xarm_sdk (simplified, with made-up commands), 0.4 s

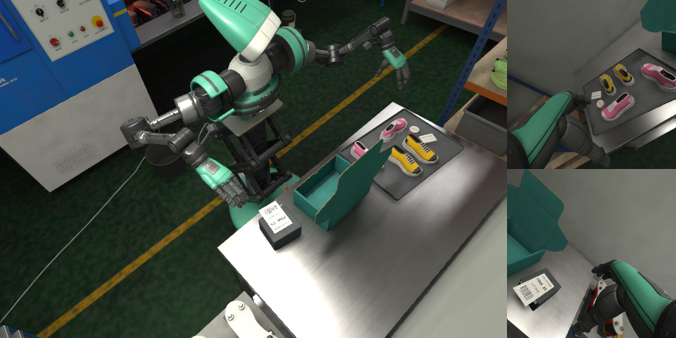R 422 -418 1203, 25 4 -97, 95 18 25, 96, tips 15 -12 123, 21 106 124, 4 106 125, -13 107 122, -28 104 102. L 403 441 1118, 0 -1 -100, -100 0 0, 96, tips 15 12 123, 21 -106 124, 4 -106 125, -13 -107 122, -28 -104 102. Base. Camera 951 -675 2065, -51 34 -79, 65 75 -10
right.set_servo_cartesian([421.9, -418.0, 1203.1, 165.6, 0.3, 100.5])
right.set_gripper_position(850)
right.move_thumb(15.0, -12.1, 123.0)
right.move_index(21.1, 105.7, 124.2)
right.move_middle(4.0, 106.4, 125.3)
right.move_ring(-12.5, 106.7, 121.6)
right.move_little(-28.2, 104.4, 102.2)
left.set_servo_cartesian([403.4, 440.6, 1118.4, 179.8, -0.3, -90.0])
left.set_gripper_position(850)
left.move_thumb(15.1, 12.0, 123.1)
left.move_index(21.1, -105.7, 124.2)
left.move_middle(4.0, -106.2, 125.3)
left.move_ring(-12.6, -106.9, 121.5)
left.move_little(-28.2, -104.4, 102.2)
base.move(0.0, 0.0, 0.0)

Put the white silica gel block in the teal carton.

right.set_servo_cartesian([421.4, -419.8, 1202.6, 165.6, 0.1, 100.5])
right.move_thumb(14.9, -12.0, 123.1)
right.move_index(21.1, 105.6, 124.3)
right.move_ring(-12.6, 106.7, 121.6)
right.move_little(-28.2, 104.3, 102.2)
left.set_servo_cartesian([403.0, 438.9, 1119.3, 179.9, -0.2, -90.0])
base.move(2.0, 41.1, 0.5)
